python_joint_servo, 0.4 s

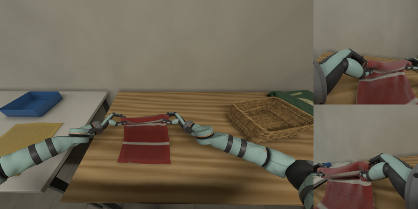R joints 51 53 -57 105 -5 -13 139, 551 -41 121, 11 91 -39, 97 -1 26, 3, tips 16 38 104, 17 58 104, 2 49 108. L joints 41 68 -49 103 14 7 113, 548 168 120, 12 -91 -40, -97 -2 -26, 4, tips 14 -31 104, 18 -47 105, 2 -47 105. Torso joints 211. Base. Head 0 30. Camera 171 0 543, 77 0 -64, 0 -100 0
right.servo_j([0.882, 0.925, -0.991, 1.839, -0.092, -0.232, 2.431])
right.gripper.move(0.003)
right.move_thumb(0.016, 0.038, 0.104)
right.move_index(0.017, 0.058, 0.104)
right.move_middle(0.002, 0.049, 0.108)
left.servo_j([0.715, 1.194, -0.862, 1.806, 0.246, 0.129, 1.977])
left.gripper.move(0.004)
left.move_thumb(0.014, -0.031, 0.104)
left.move_index(0.018, -0.047, 0.105)
left.move_middle(0.002, -0.047, 0.105)
torso.move(0.211)
base.move(0.000, 0.000, 0.000)
head.move(-0.001, 0.523)

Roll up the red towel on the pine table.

right.servo_j([0.805, 0.937, -0.860, 1.914, -0.199, -0.209, 2.399])
right.gripper.move(0.000)
right.move_thumb(0.018, 0.068, 0.085)
right.move_index(0.017, 0.043, 0.100)
right.move_middle(0.004, 0.029, 0.098)
left.servo_j([0.619, 1.158, -0.688, 1.880, 0.217, 0.118, 1.889])
left.gripper.move(0.000)
left.move_thumb(0.017, -0.064, 0.086)
left.move_index(0.016, -0.024, 0.093)
left.move_middle(0.004, -0.036, 0.098)
head.move(-0.001, 0.525)
